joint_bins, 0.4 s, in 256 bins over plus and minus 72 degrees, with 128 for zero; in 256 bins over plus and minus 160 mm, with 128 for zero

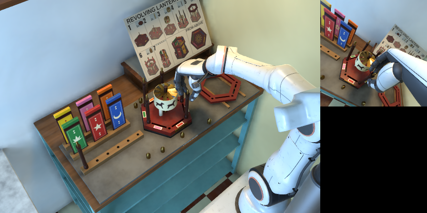R joints 19 -12 129 16 33 -45, 531 -91 197, 2 0 -100, 100 -1 2, 28, tips 22 42 176, 34 91 178, 9 91 178, -14 57 90, -31 55 81. Torso joints 483. Base. Camera -92 539 1129, 52 -41 -75, -64 -77 -2

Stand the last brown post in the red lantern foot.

128 124 120 117 141 134 53 128 128 128 128 128 128 128 128 128 128 128 129 128 128 130 128 128 128 128
